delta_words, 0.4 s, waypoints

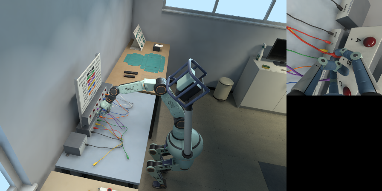R -247 1077 1085, -47 84 -27, -87 -40 29, 18, tips 0 27 105, 12 3 144, -11 3 144. Base. Camera 1236, 6 61 79, 100 -10 0

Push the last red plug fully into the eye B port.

R left 1 up 1 away 8 tipright 1 close 15t500500502i488498495m511500495
